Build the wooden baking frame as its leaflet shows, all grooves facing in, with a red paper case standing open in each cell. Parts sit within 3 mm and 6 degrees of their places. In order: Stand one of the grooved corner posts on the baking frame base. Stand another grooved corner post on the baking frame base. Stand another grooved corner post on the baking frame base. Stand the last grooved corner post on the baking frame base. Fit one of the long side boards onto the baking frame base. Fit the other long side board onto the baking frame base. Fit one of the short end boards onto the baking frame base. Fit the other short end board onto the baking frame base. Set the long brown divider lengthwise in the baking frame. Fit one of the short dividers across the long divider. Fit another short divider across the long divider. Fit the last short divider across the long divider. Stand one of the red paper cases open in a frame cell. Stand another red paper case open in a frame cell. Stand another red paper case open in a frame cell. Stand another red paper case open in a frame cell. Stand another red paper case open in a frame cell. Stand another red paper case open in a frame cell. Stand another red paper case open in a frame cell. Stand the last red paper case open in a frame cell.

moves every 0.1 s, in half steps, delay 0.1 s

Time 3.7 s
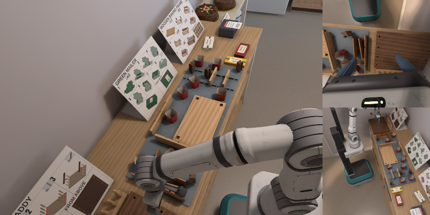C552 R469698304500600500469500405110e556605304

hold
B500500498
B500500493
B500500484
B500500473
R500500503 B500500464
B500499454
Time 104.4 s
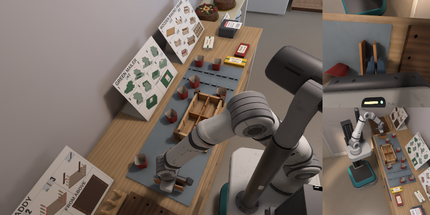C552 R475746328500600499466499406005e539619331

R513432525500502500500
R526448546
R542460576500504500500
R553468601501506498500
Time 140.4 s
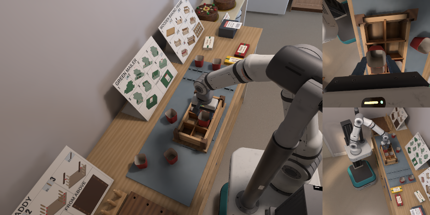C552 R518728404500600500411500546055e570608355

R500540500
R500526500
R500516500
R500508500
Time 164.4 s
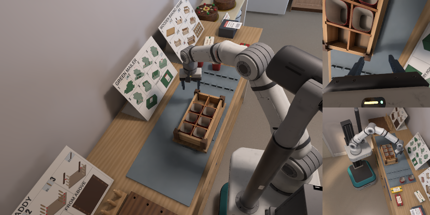C552 R506729457499600500401499510069e555629388

R497534534503494500500
R498542511
R499534502
R500518500
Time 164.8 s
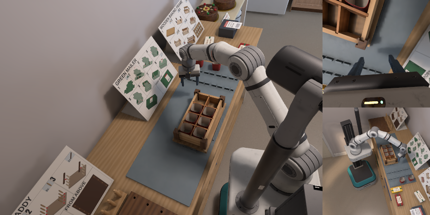C552 R505736466500600500400500504069e553637396

hold
hold
hold
B502500498
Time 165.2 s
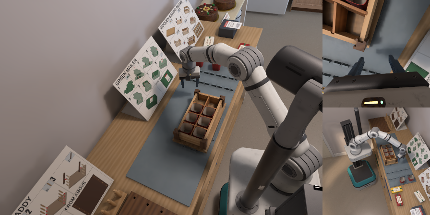C552 R505738466499600501400499505069e552638396

B509500493
B519500485
B527499474
B534499465
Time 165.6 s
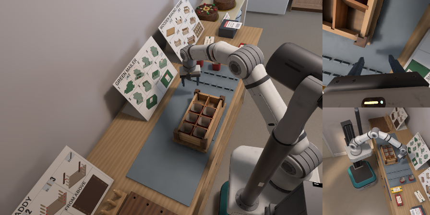C552 R507738471499600501400499505069e554638401

R502500501 B540498460
B543497455
B543497454
B541496456
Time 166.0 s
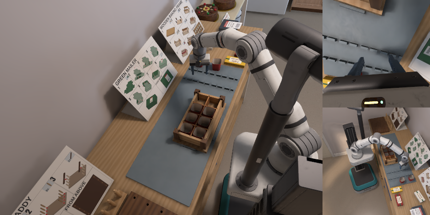C552 R525738494499600501401499513069e565638420

B536495461
B529494471
B521493484
R495498496500500500500 B513492500
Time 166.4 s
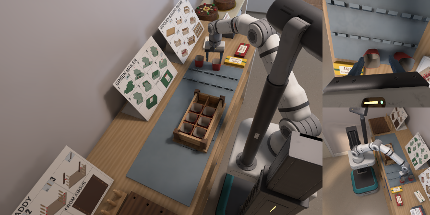C552 R549738517499600500403499525069e580638438

hold
hold
hold
R500500500
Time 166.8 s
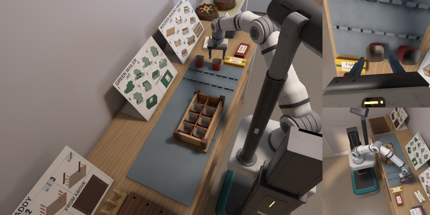C552 R551738520499600500404499526069e582638441

hold
hold
hold
hold
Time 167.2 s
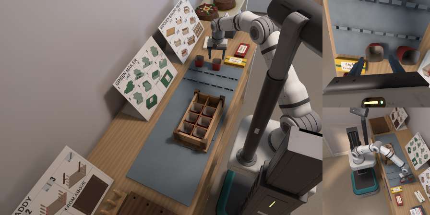C552 R551738520499600500403499526069e582638441

R502510494 B500500500
R503518487500498500500
R504524490
R501522496
